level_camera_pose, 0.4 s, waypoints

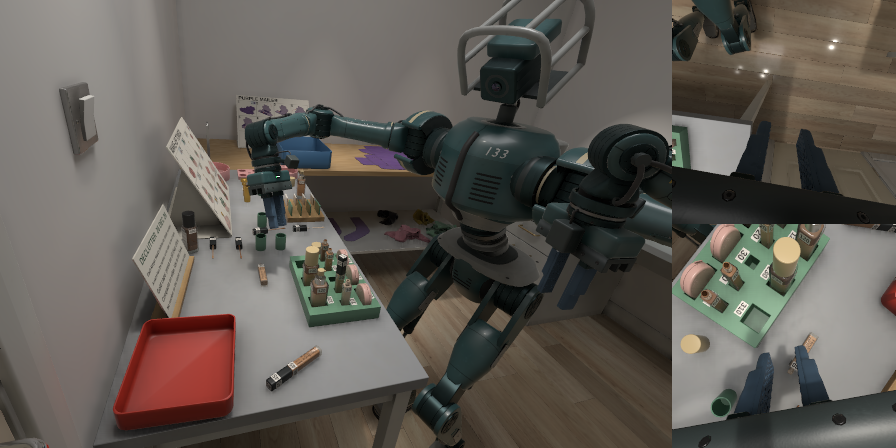R -102 366 740, 26 91 -31, -44 -18 -88, 24. L 355 271 406, 0 100 0, 22 0 -98, 28. Base. Camera 1305, 5 43 90, 99 -11 0
R475592435526591469456482412024 L589568351500600500522500402028 B500500500

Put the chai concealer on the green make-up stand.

R468603432527575440414491450024 L589568351499600500522500402028
